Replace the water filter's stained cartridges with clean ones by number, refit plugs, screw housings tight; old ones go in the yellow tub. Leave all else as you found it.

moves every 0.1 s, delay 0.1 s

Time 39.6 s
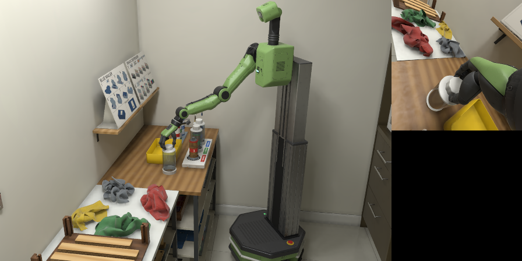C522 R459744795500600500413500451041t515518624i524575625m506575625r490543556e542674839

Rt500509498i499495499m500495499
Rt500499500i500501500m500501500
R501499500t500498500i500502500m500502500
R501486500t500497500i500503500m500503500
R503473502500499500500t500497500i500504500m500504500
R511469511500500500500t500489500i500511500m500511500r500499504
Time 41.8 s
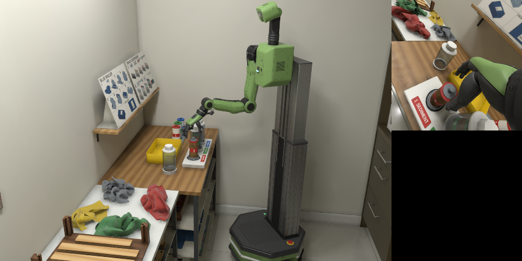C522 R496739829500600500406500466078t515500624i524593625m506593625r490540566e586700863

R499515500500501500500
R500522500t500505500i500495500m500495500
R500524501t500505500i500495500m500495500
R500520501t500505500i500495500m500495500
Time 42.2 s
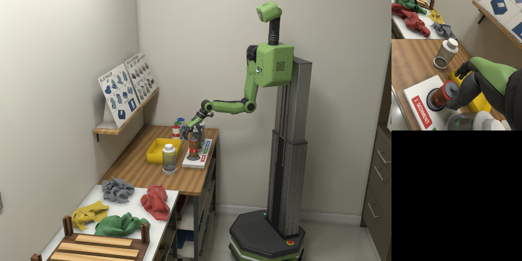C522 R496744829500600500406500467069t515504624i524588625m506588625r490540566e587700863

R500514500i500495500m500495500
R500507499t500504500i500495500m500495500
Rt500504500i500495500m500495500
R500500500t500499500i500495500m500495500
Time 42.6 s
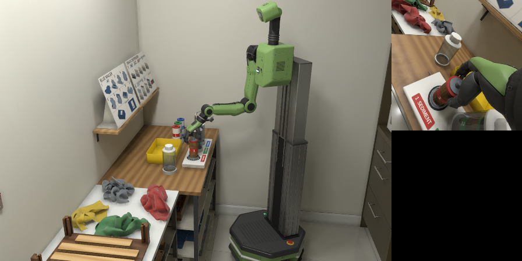C522 R496750829500600500406500467058t515509624i524582625m506582625r490540566e587700863

Rt500499500i500495500m500495500
R500500500i500495500m500495500
Ri500501500m500495500
Rm500495500
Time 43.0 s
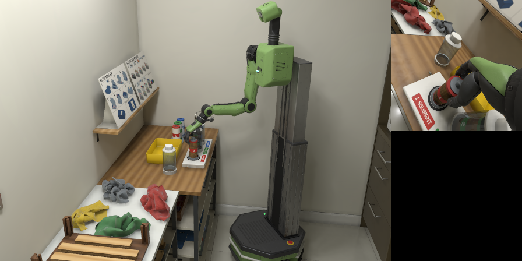C522 R496750829500600500406500467052t515509624i524577625m506576625r490540566e587700863

Rt500502500i500499500m500499500
Rt500510500i499494500m500497499r500500499
Rt501519499i499490499m500493498r500500497
R500498500t501523497i499489498m500489496
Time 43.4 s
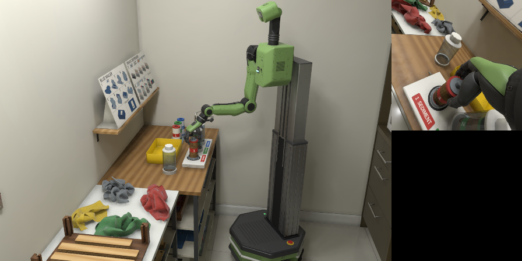C522 R496750829500600500406500467051t515509624i524576625m506575626r490540566e587700863

R500486500r500500497
R497472500t502523496i499487497m500487496r500500497
R484462502500502500500
R468460504500505500500i499488498m500488497r500500497
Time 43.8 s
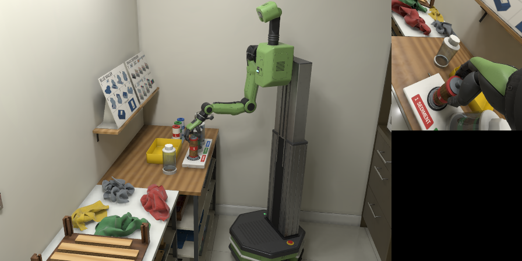C522 R495745829500600500406500467048t515511624i524575625m506574625r490540562e587700863

R452468506500507500500
R444481507500508500500m500489497r500501497
R440492506500507500500
R442499503500506500500
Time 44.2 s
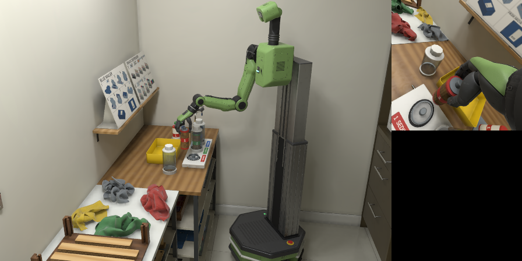C522 R478733831500600500403500476048t515511624i524575625m506573625r490541559e569696863

R449508499t501523497r500501498
R458515496500502501500
R476513497
R491505499
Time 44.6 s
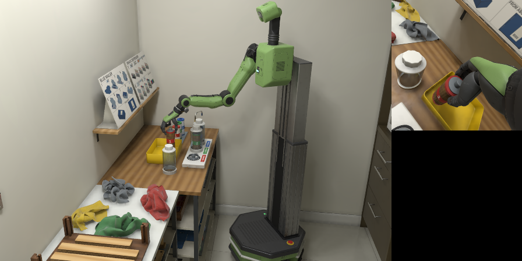C522 R457736831501600500402501481047t515512624i524575625m506573625r490542556e550686859

hold
hold
hold
hold
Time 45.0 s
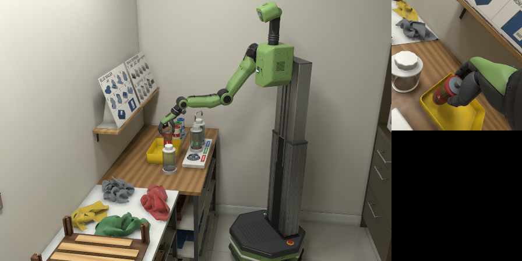C522 R455737831500600500402500482047t515512624i524575625m506573625r490542556e548685859

hold
R500500499
hold
hold
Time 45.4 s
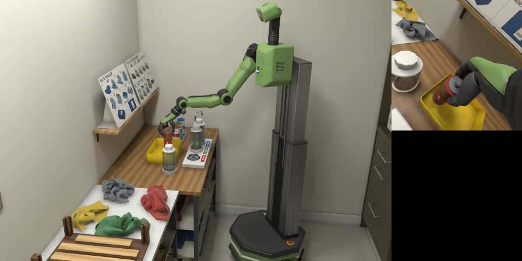C522 R454737831500600500402500481047t515512624i524575625m506573625r490542556e548685859

hold
R500518500500500500500
R500535500500499500500
R501543500
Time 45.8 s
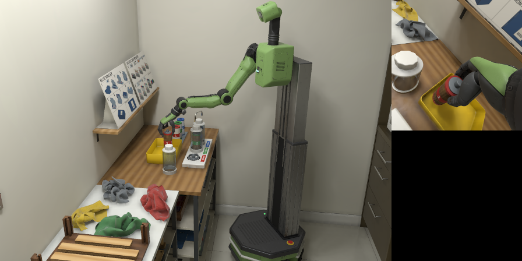C522 R454739831500600500402500481047t515512624i524575625m506573625r490542556e548685858

R499536499
R500527500
R501518500
R501509500
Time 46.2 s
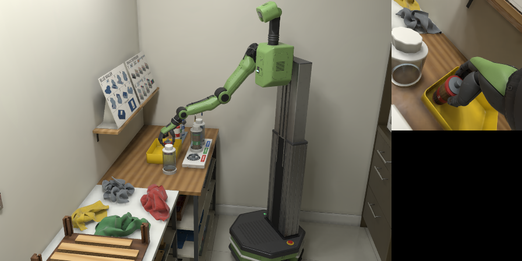C522 R454755831500600500402500480047t515512624i524575625m506573625r490542556e544682857

hold
hold
hold
R500502500t501517498i499490498m500492498r500501500
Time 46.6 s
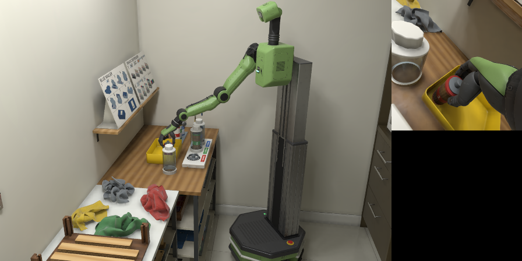C522 R454757831500600500402500480047t515512624i524575625m506573625r490542556e543680856

Rt500506500i499497500m500497500r500501500
Rt500499500i500501500m500501500r500499500
R500499500t500498500i500502500m500502500r500499500
R500487500t500497500i500503500m500503500
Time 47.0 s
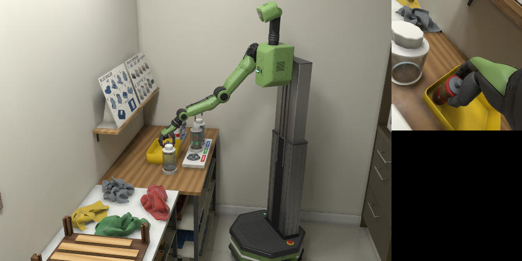C522 R454757831500600500402500480050t515510624i524576626m506574626r490542556e542680856

R501473504500501500500t500496500i500504500m500504500
R503466519500505500500t500490500i500513500m500515500r500499504
R506469536500510500500t500490500i500515500m500517500r500498506
R508478549500514500500t500495500r500499508
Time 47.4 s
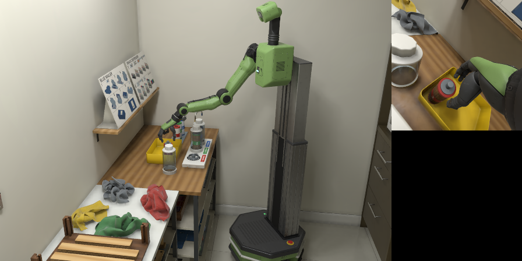C522 R455747836500600500401500485066t515503625i525585626m506584626r490541558e547685859

R508488556500516500500
R508495559500517500500i499501500r500500504
R508497559500518500500
R508498559500519500500
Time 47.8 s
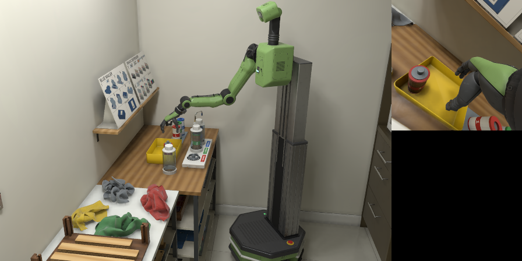C522 R459742859500600500400500508078t515500625i524593626m506593626r490540565e554689873

R507499560500519500500
R506501560501519499500
R505504560501519499500
R506506560500520500500
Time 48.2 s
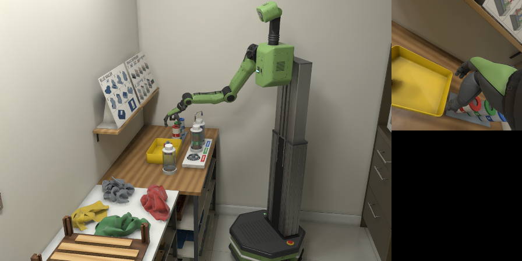C522 R462742883500600500406500535078t515500625i524593626m506593626r490540566e557689887

R508507557500519500500
R509508547500516500500
R508508536500512500500
R505505521
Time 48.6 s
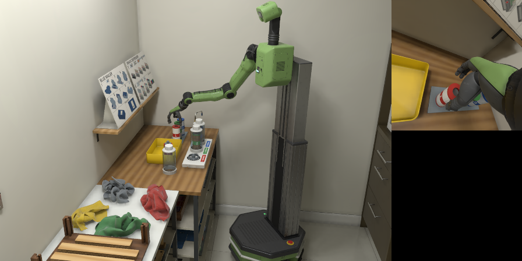C522 R465746904500600499418500557078t515500625i524593626m506593626r490540566e558686897

R502502509501502500500
hold
hold
R500499500500500500500
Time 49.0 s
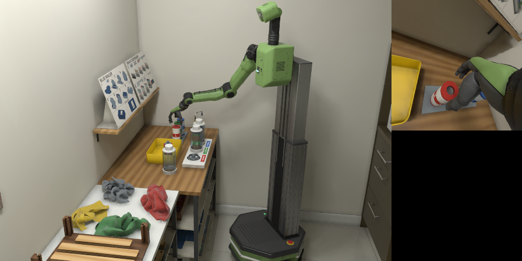C522 R466747908500600500420500560078t515500625i523593626m506593626r490540566e559685900

hold
hold
hold
R500499499
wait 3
R500506499500498500500t500504500i500497500m500495500
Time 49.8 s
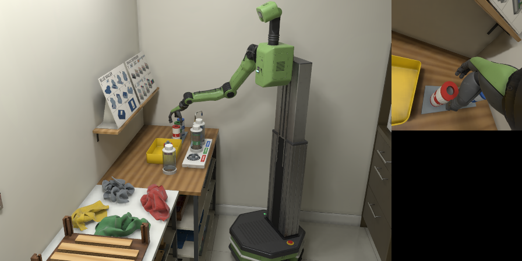C522 R466746908500600500420500560078t515500625i523593626m506593626r490540566e559685900

R499512498500496500500
R499518498500495500500t500504500i500497500
R499519499500496500500t500504500i500497500m500495500
R500517499500496500500t500504500i500497500m500495500
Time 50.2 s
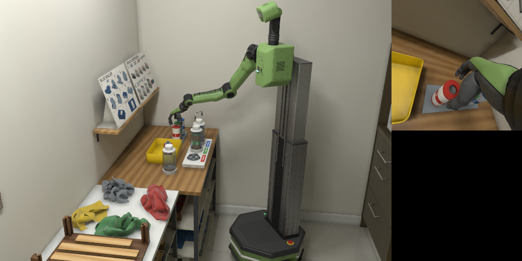C522 R465750907500600500418500557071t515504625i523590626m506589626r490540566e558685898

R501512500t500504500i500497500m500495500
R501506500t500504500i500496500m500495500
Rt500504500m500495500
Rt500504500i500496500m500494500
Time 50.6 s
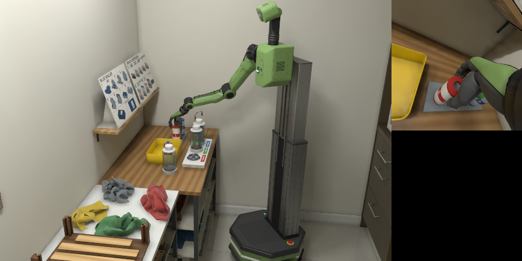C522 R465756907500600500415500553061t515508625i523586626m506583626r490540566e557686897

R500500500t500504500i500496500m500494500
Rt500504500i500496500m500494500
Rt500499500i500496500m500499500
Ri500495500m500500499
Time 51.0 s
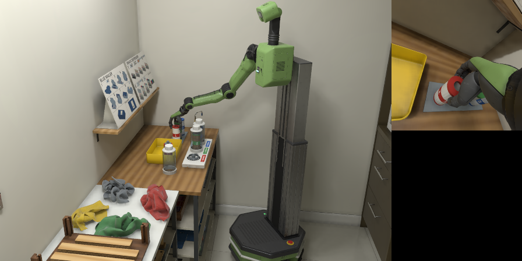C522 R465756907500600500416500553053t515511625i523582626m506577626r490540566e557686896

Ri500495500
Ri500495500
Ri500494500
R500497500t500505500i500497500m500498500
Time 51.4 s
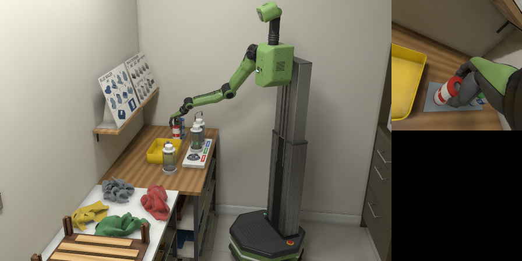C522 R465756907500600500416500554052t515510625i523576626m506577625r490540566e557686896

R501485498500502500500t501514499i500495499m500494499r500500498
R501470494500504500500t502523497i499492498m500491498r500500497
R503457483t502523496i499489497m500491497
R505453469500499500500t502524496i499487497m500488497r500500497
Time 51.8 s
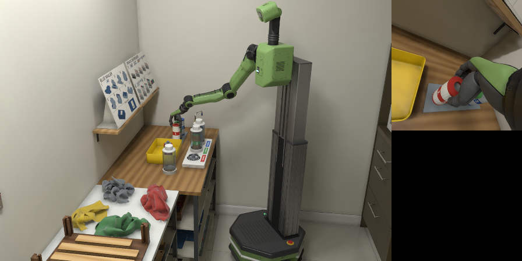C522 R465750906500600500417500556049t515512624i524575626m506576625r490540564e559686898

R508459455500492500500t501523496r500500497
R509469446500486500500
R511481440500481499500r500500497
R511489437500478499500
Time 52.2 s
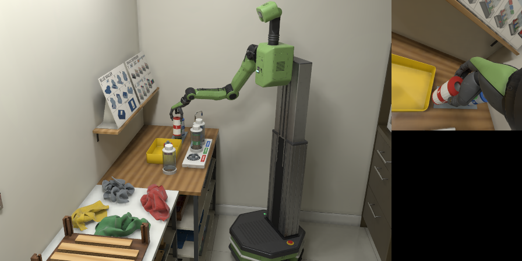C522 R468733891499600500412500548048t515513624i524575625m507576625r490540561e563688897

R512495436500476500500
R512498435500476500500r500501498
R515501436500476500500
R518502437499477500500
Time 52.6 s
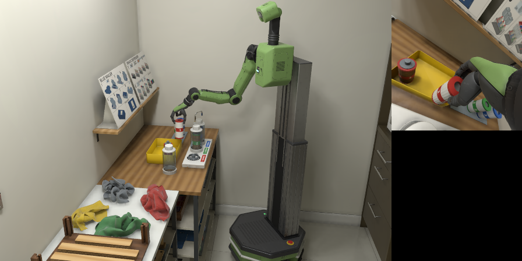C522 R473730865500600501401500517048t515513624i524575625m507576625r490541558e566694885

R524505440499478500500t502523496i498487498r500501499
R531507443499479500500
R539512452500480500500
R541516461500483500500r500501499
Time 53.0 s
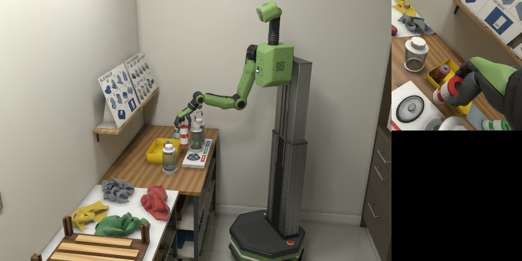C522 R482732841500600500401500485048t515512624i524575626m507575625r490542556e574698870

R532521475500489500500
R519524485500494500500
R508517493500497500500
R503508497
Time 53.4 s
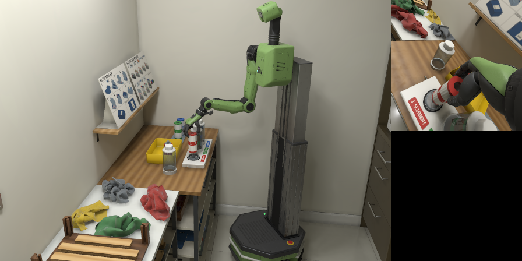C522 R495740830499600500405500468048t515512624i524575626m507575625r490543556e586700863

R500501499
hold
hold
hold
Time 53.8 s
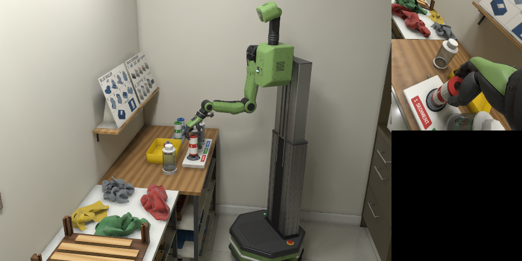C522 R496743829500600500406500467048t515512624i524575626m507575625r490543556e587700863

R500503501
R500506502500501500500
R500511503
R500513502
